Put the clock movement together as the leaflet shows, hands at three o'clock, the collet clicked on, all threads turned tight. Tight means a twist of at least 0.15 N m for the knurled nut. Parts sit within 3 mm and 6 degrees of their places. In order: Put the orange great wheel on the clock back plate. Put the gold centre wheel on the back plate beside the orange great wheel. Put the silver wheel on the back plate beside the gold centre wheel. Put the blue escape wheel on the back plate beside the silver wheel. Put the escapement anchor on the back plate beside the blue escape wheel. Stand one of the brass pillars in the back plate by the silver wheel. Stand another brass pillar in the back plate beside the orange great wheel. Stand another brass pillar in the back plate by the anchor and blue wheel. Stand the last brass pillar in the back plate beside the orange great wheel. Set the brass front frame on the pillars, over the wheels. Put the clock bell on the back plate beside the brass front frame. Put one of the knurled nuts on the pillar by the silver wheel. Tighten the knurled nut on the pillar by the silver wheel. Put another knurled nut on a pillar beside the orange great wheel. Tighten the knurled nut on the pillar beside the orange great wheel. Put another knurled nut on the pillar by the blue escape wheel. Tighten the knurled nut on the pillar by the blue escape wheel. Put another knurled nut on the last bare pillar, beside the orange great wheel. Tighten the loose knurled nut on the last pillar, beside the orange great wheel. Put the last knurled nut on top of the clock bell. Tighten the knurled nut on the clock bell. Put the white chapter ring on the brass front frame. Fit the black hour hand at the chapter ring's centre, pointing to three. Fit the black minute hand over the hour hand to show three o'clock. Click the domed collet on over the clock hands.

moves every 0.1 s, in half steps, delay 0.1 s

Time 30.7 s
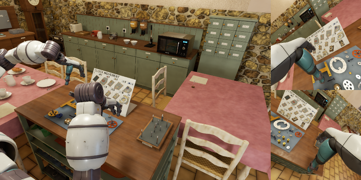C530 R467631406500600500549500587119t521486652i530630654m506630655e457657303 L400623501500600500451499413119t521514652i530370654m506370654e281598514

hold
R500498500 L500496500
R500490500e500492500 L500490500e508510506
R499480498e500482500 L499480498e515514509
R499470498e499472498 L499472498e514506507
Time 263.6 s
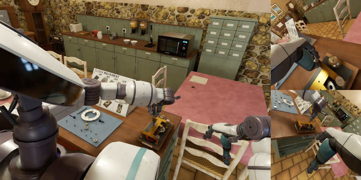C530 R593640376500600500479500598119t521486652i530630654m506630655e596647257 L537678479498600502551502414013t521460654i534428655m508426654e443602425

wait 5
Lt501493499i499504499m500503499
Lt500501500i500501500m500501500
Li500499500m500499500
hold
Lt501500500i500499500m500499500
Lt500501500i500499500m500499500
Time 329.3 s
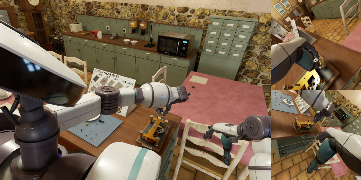C530 R593640376500600500479500598119t521486652i530630654m506630655e597647257 L551675481497600502565504424013t522459653i534427654m509424654e468604411

hold
hold
hold
hold
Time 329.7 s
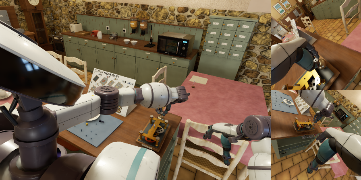C530 R593640376500600500479500598119t521486652i530630654m506630655e597647257 L551675481497600502565504424013t522459653i534427654m509424654e467604411

L500504500499500498500
L502510501501500498500
L502512501
L502510499
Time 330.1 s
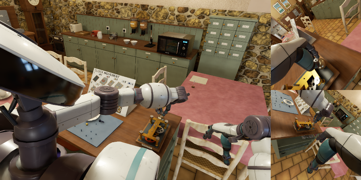C530 R593640376500600500479500598119t521486652i530630654m506630655e596647257 L552677481498600502565503424013t522459653i534427654m509424654e467605411

L500510500
L500514500
L500514500
L502508499
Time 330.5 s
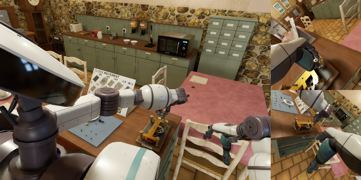C530 R593640376500600500479500598119t521486652i530630654m506630655e596647257 L552679481498600502565503424013t522459653i534427654m509424654e468606410

L502504499t501489497m500505498
hold
hold
hold
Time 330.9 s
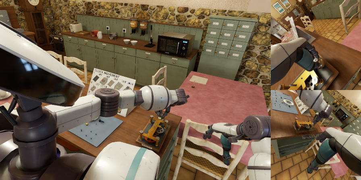C530 R593640376500600500479500598119t521486652i530630654m506630655e596647257 L552680481498600503565503424013t522459653i534427654m509424654e468606410

hold
Lt500495499i499503499m500503499
Lt501500500i500501500m500501500
Lt500501500i500499500m500499500
hold
Lt500501500i500499500m500499500
Lt500501500i500499500m500499500
Lt500505500i500495500m500495500
Lt500508500i500488499m500491499
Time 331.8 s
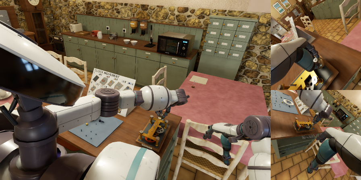C530 R593640376500600500479500598119t521486652i530630654m506630655e596647257 L552680481498600503565503424018t522461653i534425655m509421655e468606410

Li500490499m500491499
Li500494500m500496500
Lm500501501
hold
L493498506t500501500
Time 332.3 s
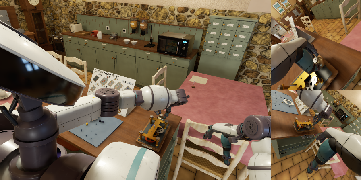C530 R593640376500600500479500598119t521486652i530630654m506630655e597647257 L552680481498600503565503424034t522468653i534414654m509413654e468606410

L485494512
L474494513
L466498503
L462500504
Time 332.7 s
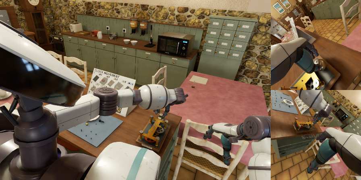C530 R593640376500600500479500598119t521486652i530630654m506630655e596647257 L549679483498600503565503424037t523472653i534414654m509415655e462607414

L463502518t499496500
L476502533t499493500
L493502543499498502500t502491499
L516502539t505491499
